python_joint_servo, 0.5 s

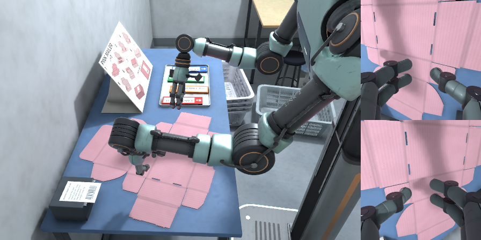R joints 12 3 91 30 -98 -77, 498 -147 150, 6 45 -89, 12 88 46, 25, tips 0 -22 145, 12 20 147, -12 20 147. L joints 26 3 72 30 -101 -94, 540 157 151, -6 -45 -89, 12 88 -46, 24, tips 0 21 145, 12 -20 146, -12 -20 146. Torso joints 856. Base. Camera 312 783 877, 14 -75 -65, -99 -17 -2
right.servo_j([0.212, 0.044, 1.584, 0.518, -1.710, -1.345])
right.gripper.move(0.025)
right.move_thumb(0.000, -0.022, 0.145)
right.move_index(0.012, 0.020, 0.147)
right.move_middle(-0.012, 0.020, 0.147)
left.servo_j([0.446, 0.056, 1.256, 0.527, -1.756, -1.645])
left.gripper.move(0.024)
left.move_thumb(0.000, 0.021, 0.145)
left.move_index(0.012, -0.020, 0.146)
left.move_middle(-0.012, -0.020, 0.146)
torso.move(0.856)
base.move(0.000, 0.000, 0.000)

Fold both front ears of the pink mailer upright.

right.servo_j([0.215, 0.044, 1.605, 0.520, -1.729, -1.335])
right.move_thumb(0.000, -0.021, 0.146)
left.servo_j([0.446, 0.057, 1.278, 0.529, -1.774, -1.635])
left.gripper.move(0.025)
left.move_thumb(0.000, 0.022, 0.145)
left.move_index(0.012, -0.021, 0.146)
left.move_middle(-0.012, -0.021, 0.146)
torso.move(0.828)
